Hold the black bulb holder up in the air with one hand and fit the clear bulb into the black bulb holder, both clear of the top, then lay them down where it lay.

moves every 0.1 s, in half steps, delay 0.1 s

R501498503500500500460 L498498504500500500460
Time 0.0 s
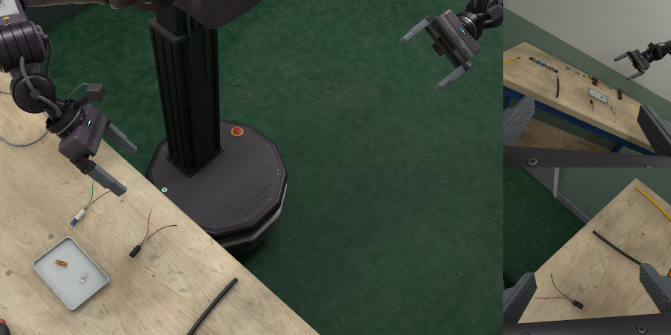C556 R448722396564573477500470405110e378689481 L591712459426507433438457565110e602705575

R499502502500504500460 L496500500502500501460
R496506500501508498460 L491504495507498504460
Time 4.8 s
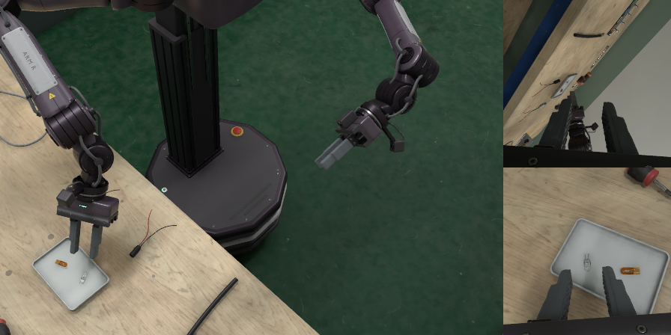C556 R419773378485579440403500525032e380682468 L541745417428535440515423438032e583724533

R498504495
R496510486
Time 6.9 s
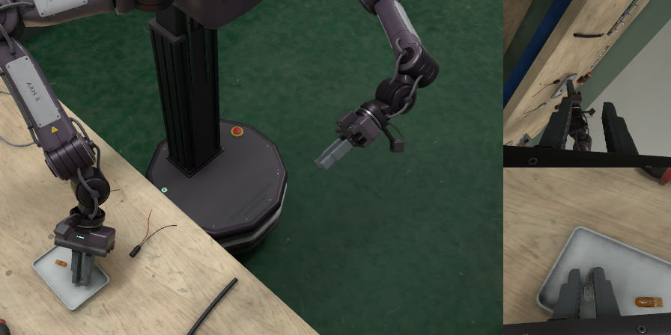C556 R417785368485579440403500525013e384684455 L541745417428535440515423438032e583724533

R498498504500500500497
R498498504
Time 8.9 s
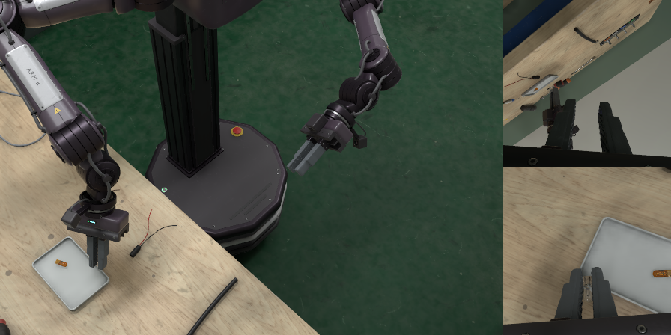C556 R432772373495588453404509528009e385687454 L525747414439533427547441434024e570739538

R594480536527504476500 L447506493517474519500
R594480536526504478500 L447506493515474518500
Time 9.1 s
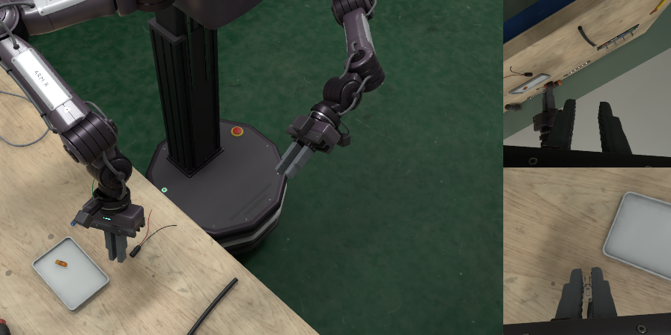C556 R443770377502593462406515531009e387687450 L519748413444534424557449436024e565743539

R594480536526506478497 L448506494514474517500
R594480536527506476497 L453508490512478516500
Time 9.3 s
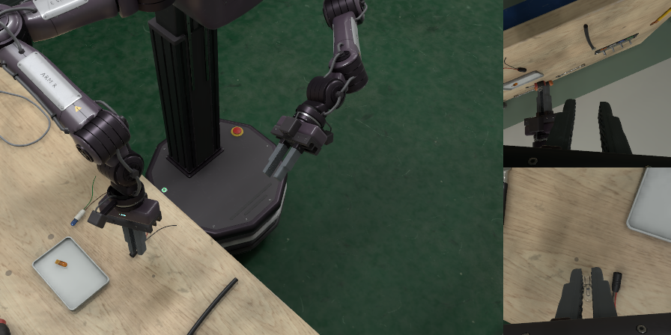C556 R450769380507595469408518534009e389687447 L514749412448534421564455438024e563744539

R592480537527504476497 L459510484509484512500
R593480535526504478497 L467512477506490506500
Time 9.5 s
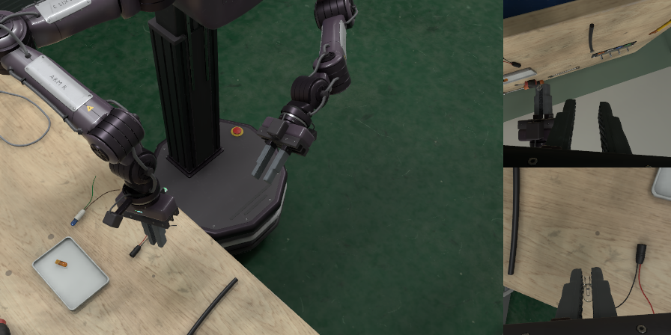C556 R461767384515596478410523538009e392686442 L509750410453535419572462442024e558747539

R593478535524506477497 L476512473504496502500
R594478536525506475497 L485510478
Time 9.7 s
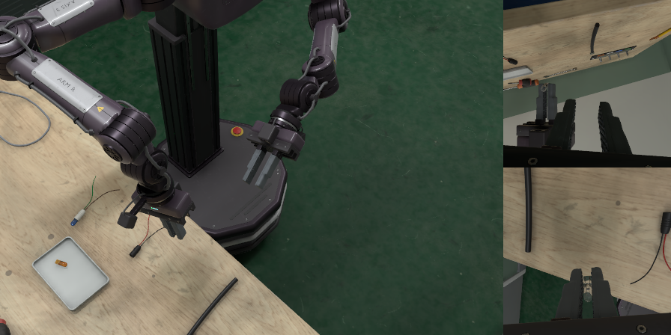C556 R473764388525596490414527543009e397685436 L505752407456536418576466444024e553747535

R592480537527504476497 L492506486
R588480535526504478497 L496500495
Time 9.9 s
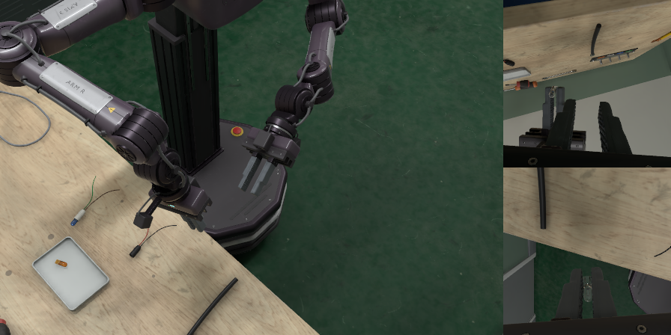C556 R481763391532595496417530547009e399685434 L503753404456537418576467444024e552747534

R583480532523504479497
R563484526516504484497
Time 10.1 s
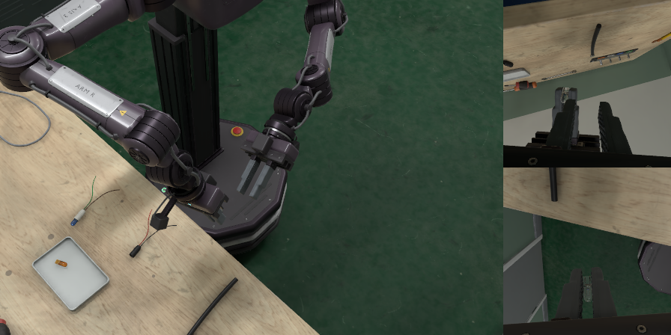C556 R494760395541591507421532552009e404684430 L503753403456537418576467444024e552746533

R540490518510502490497
R519494511506500494497
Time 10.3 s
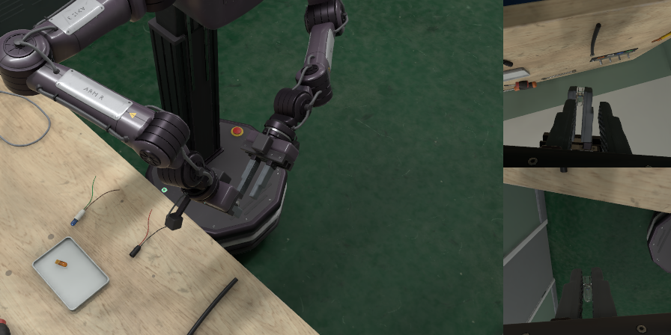C556 R500759398546588512423533555009e405684428 L503753403456537418576467444024e552746533

R504496505502500496497
R498498504499500497497
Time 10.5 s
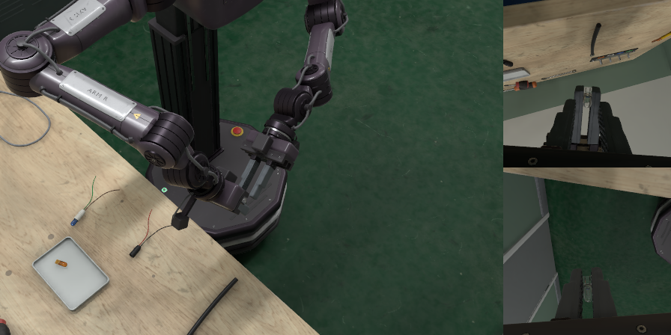C556 R501759398547587513424533556009e405684428 L503753404456537418576466444024e552746533

R498498504498500499497
hold
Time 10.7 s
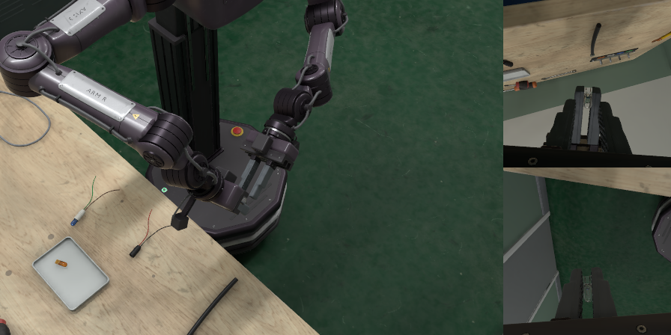C556 R501759398548587513424534556009e405684429 L503753403456537418576466444024e552746533

R501498503500500500497
L498500499
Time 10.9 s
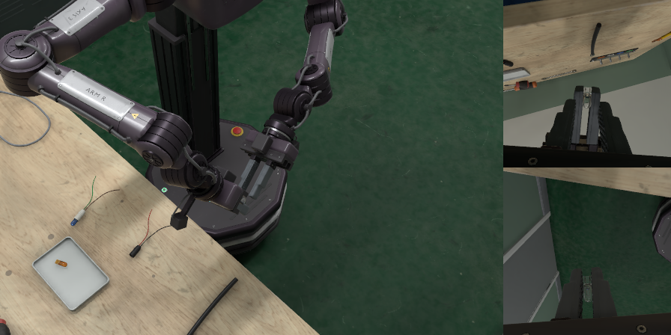C556 R501759398548587513424534556009e405684429 L503753404456537418576466444024e552746533

R501498503 L496502495
L492502493
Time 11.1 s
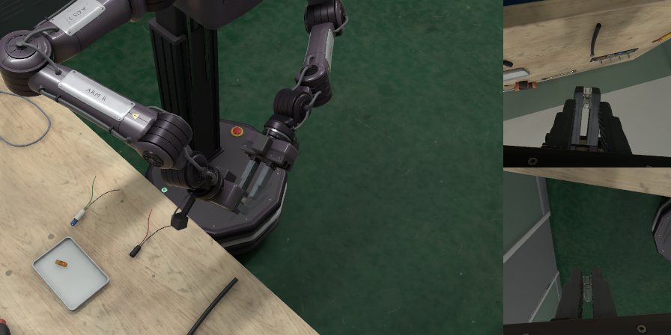C556 R501759398548587513424534556009e405684429 L503753403456537418576466444024e552746533

L491502491502500501500
L495502493
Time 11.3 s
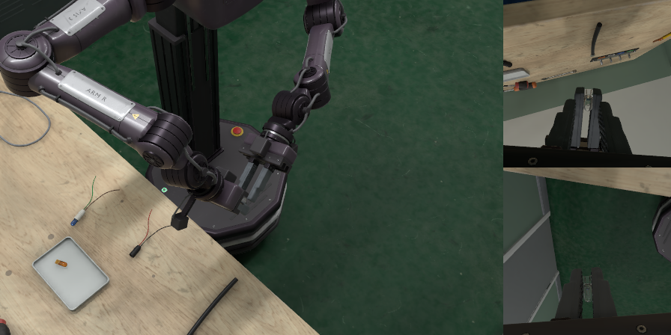C556 R501759398548587513424534556009e405684428 L501754401456537418576467444024e551745531

R501498503499500502497 L497500496
R501498503499500502497
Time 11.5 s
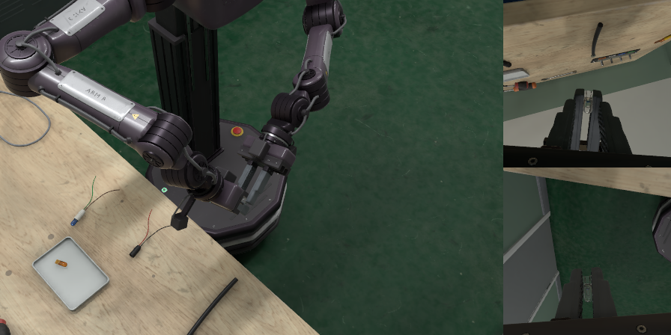C556 R501759398548587513424533556009e405684428 L501754401456537419576467444024e550745530

R500496504500500500497 L499498502
L501498503498500499492
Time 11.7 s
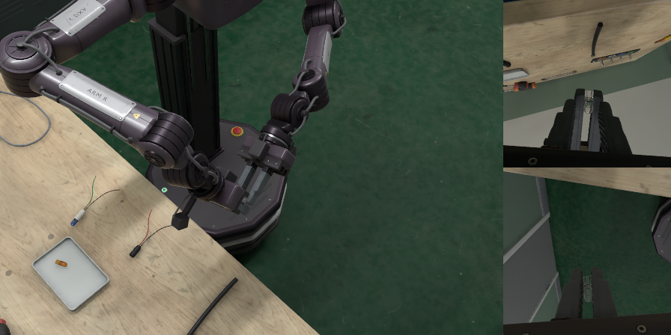C556 R501759398548587513424533556009e406684428 L501754400456537418576467444024e550745530

L498498504
R499498502500500500497
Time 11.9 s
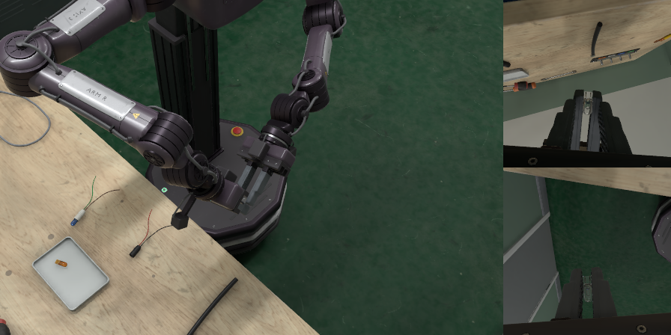C556 R501758398548587513424533556009e405684428 L501754400456537418576467444024e550745530

R499498502500500500497
R501498503500500500497
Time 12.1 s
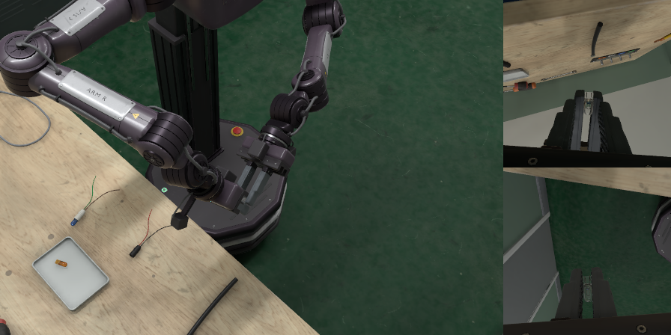C556 R501758398548587513424533556009e405684428 L501754400456537418576467444017e550745530

R501498503500500500497 L501498503500500500493
R501498503500500500497
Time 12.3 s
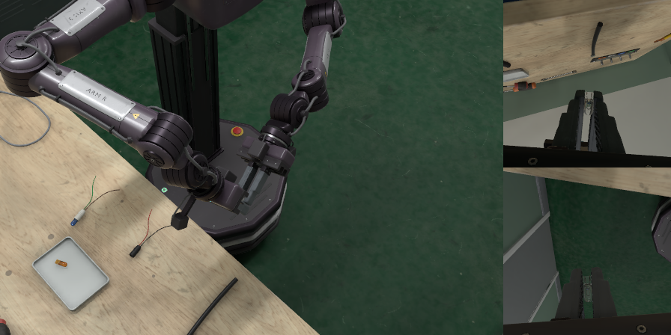C556 R501758398548587513424533556009e405684428 L501754400456537418576467444010e550745530

R501498503 L500498504500500500497
hold
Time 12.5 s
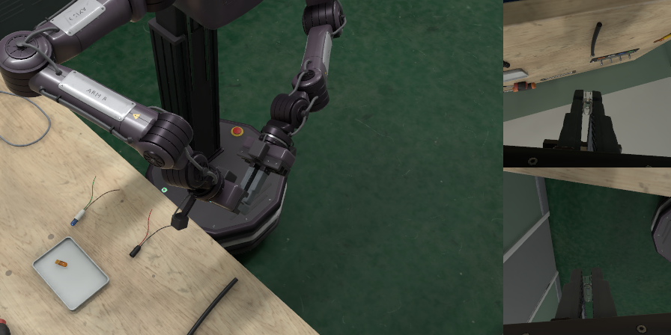C556 R501758398548587513424533556009e405684428 L501754400456537418576467444009e550745530

R501498503498500499497 L498498504500500500497
R499498502498500499497 L498498504500500500497
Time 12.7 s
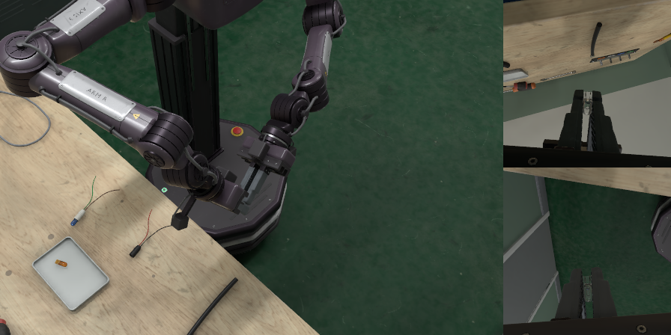C556 R501758398548587513424533556009e405684428 L501754400456537418576467444009e550745530

R501498503500500500497 L498498504499500502497
R501498503500500500497 L500498504
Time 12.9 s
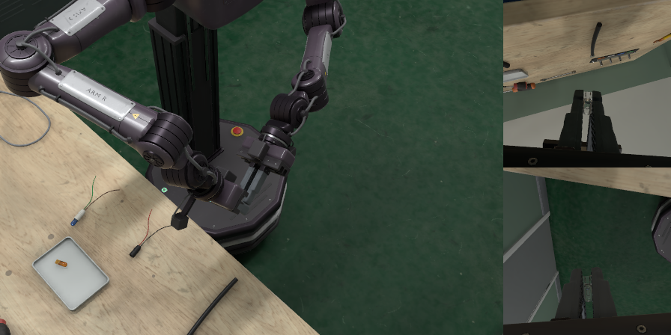C556 R501758398548587513424533555009e405684428 L501754400456537418576467444009e550745530

hold
L500498504500502500500
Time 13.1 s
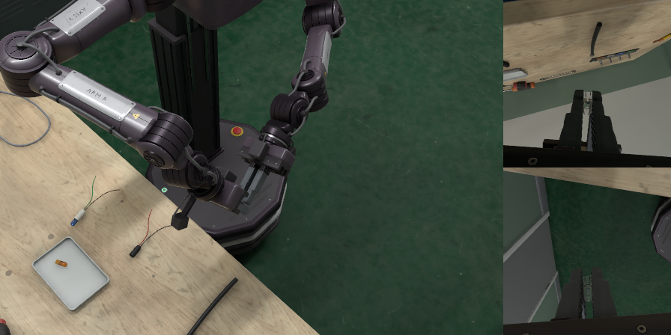C556 R501758398548587513424533555009e405684428 L501754400456536418576467444009e550745530

R501498503500502500497
R499498502500502500497 L498498504
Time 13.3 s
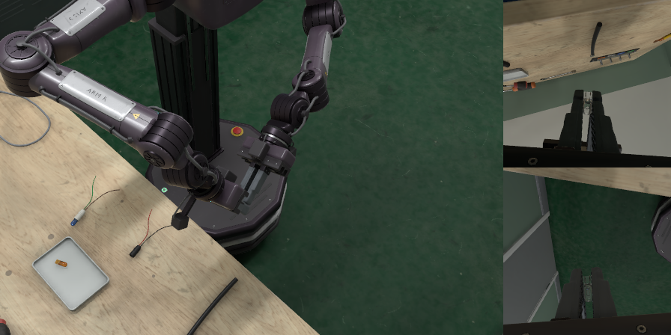C556 R501759398548587513424533556009e405684428 L501754400456537418576467444009e550745530

R499498502498500499515
hold
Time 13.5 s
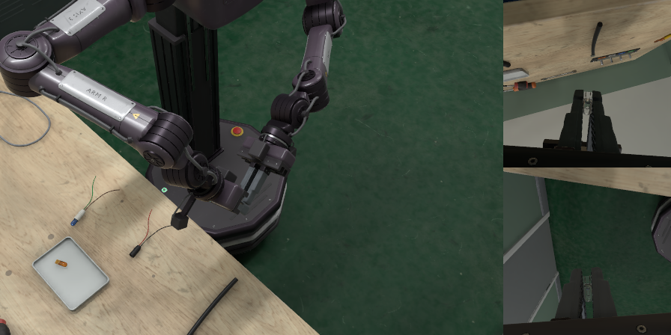C556 R501758398548587513424533556009e405684428 L501754400455537418576467444009e550745530

hold
R501498503500500500500
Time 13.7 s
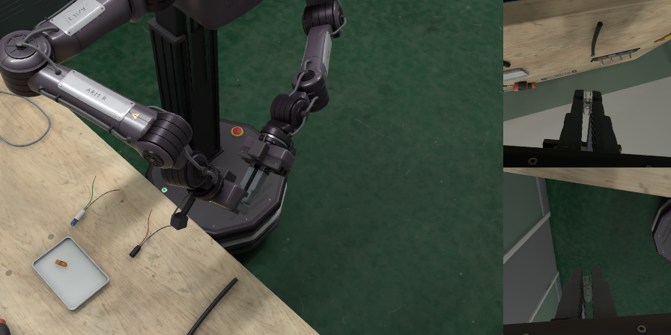C556 R501758398548587513424534556010e405684429 L501754400455537418576467444009e550745530

hold
hold
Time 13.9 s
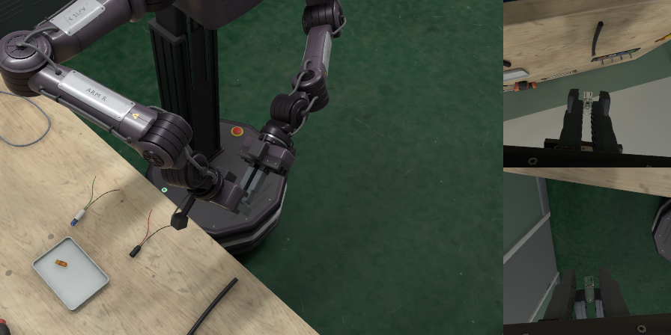C556 R501758398548587513424534556024e405684428 L501754400455537418576467444009e550745530

hold
R496490503
R490482501
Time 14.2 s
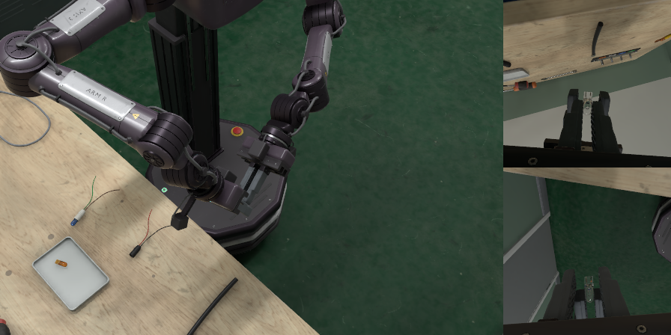C556 R501758398548587513424533556024e405684429 L501754400455537418576467444009e550745530

R482472499499500502500 L502496505
R476468498498500504500 L502496508
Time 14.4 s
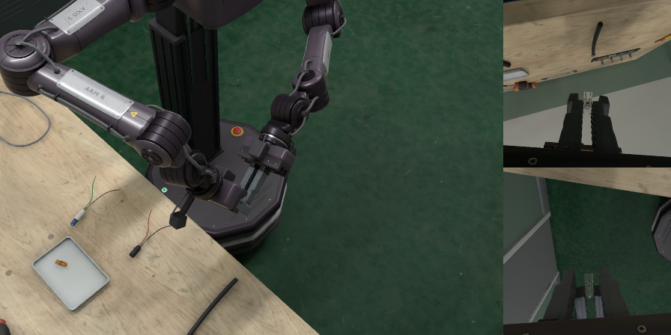C556 R500756398548587513424533556024e404684430 L501754400455537418576467444009e550745530

R482476499 L502496508
hold
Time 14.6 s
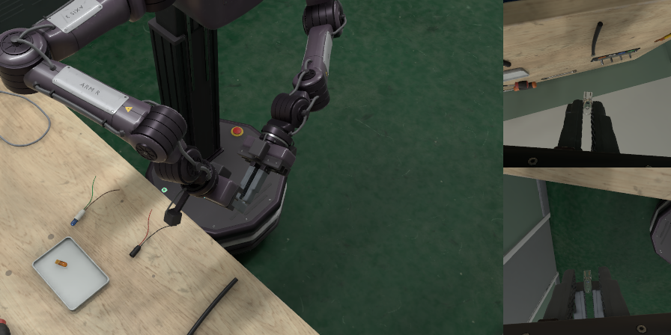C556 R498753397547587512424533556024e403684430 L501754401455537418576467444009e551745531

hold
hold
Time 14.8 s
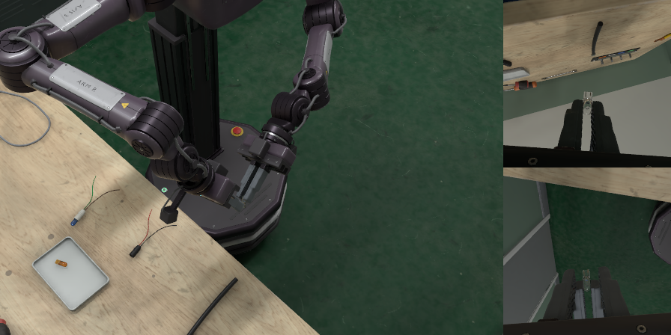C556 R497752397547588512424533556024e403684431 L501754401455536418576467444009e551745531

hold
hold
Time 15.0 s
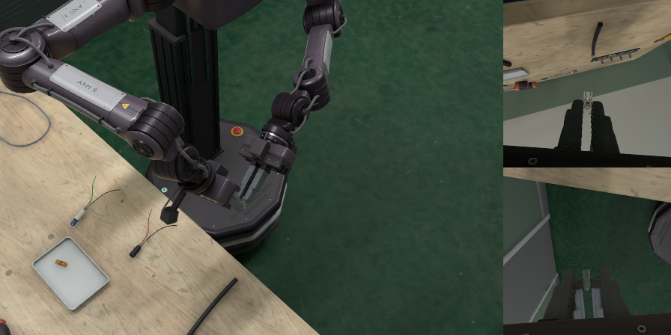C556 R497752397547588512424533556024e403684430 L501754401455537418576467444009e551745531

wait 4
Re504498497
Re504498497
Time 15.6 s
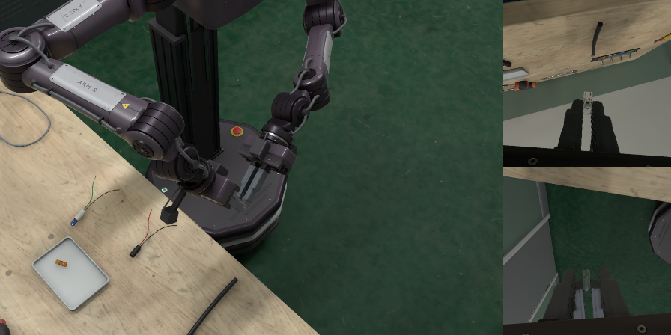C556 R497752397547588512424533556024e403684430 L501754401455537418576467444009e551745531

Re501500498
Re501500498
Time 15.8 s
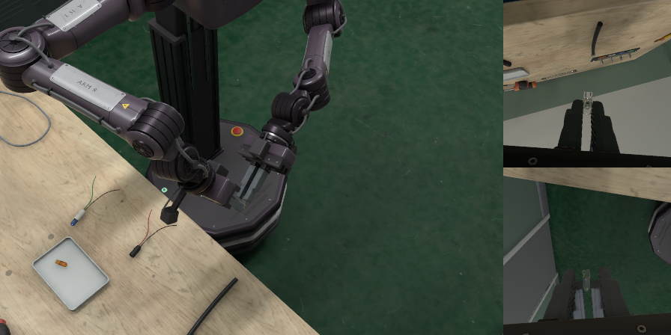C556 R497752397547588512424533556024e403684430 L501754401455537418576467444009e551745531

Re501498498
Re503498499
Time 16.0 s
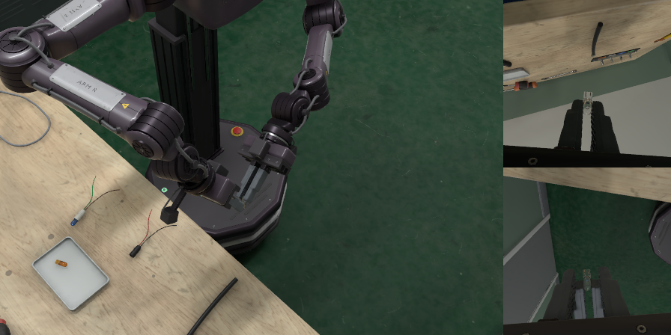C556 R497752397547588512424533556024e403684431 L501754401455537418576467444009e551745531

Re503500499
Re504500497
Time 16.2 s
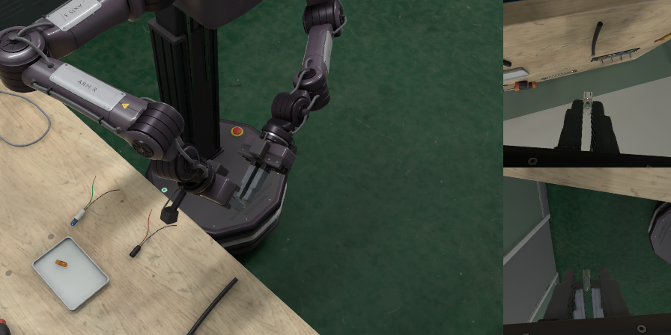C556 R497752397547588512424533556024e403684431 L501754401455537418576467444009e551745531

Re503500499
Re501500498
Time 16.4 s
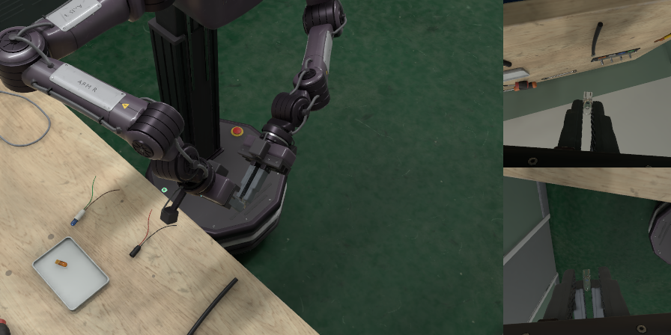C556 R497752397547588512424533556024e403684430 L501754401455537418576467444009e551745531

Re501500498
Re501496498
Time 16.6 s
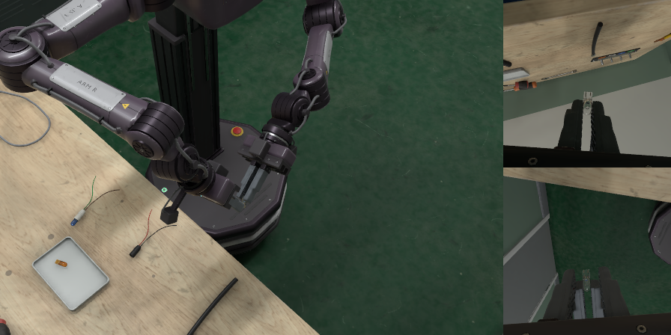C556 R497752397547588512424533556024e403684431 L501754401455537418576467444009e551745531

Re501496498
Re501496498
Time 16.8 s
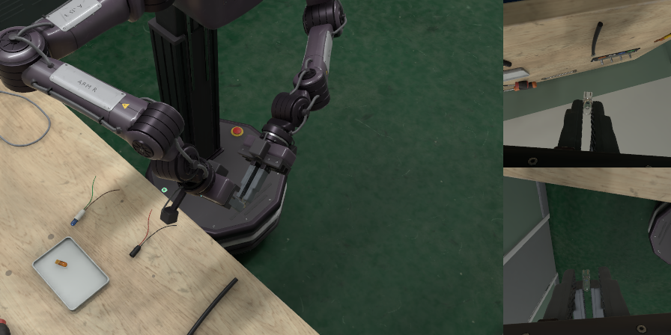C556 R497752397547588512424533556024e403684431 L501754401455537418576467444009e551745531

Re501496498
Re501496498
R499498502497500501508e501498498
R486500501494500506500e497496501 L505494512
R466500500490502515500e492494507 L511490522496502498500
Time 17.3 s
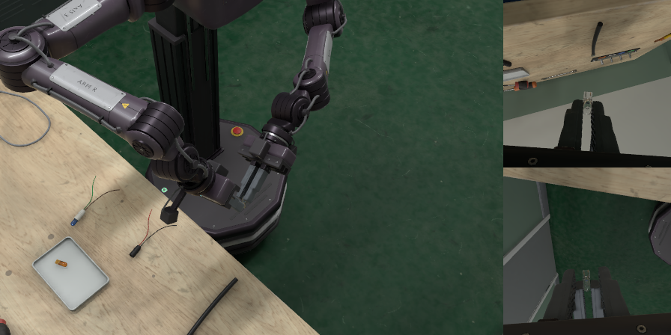C556 R497752397547588512424533555024e403684431 L501754401455537418576467444009e551745531

R452508501484504521500e494438511 L516490529489506494500e507502508
R447520501479504525500e528318515 L519490531482510490500e524508522
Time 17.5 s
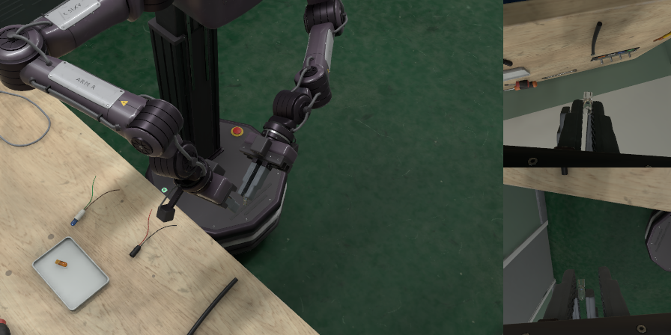C556 R492753396541591507422531555028e401682432 L503753404455536418575465443009e552746534

R434532500473502533500 L520490529477514487500e536506522
R427532501463498546500 L521490528475518484500e534500521
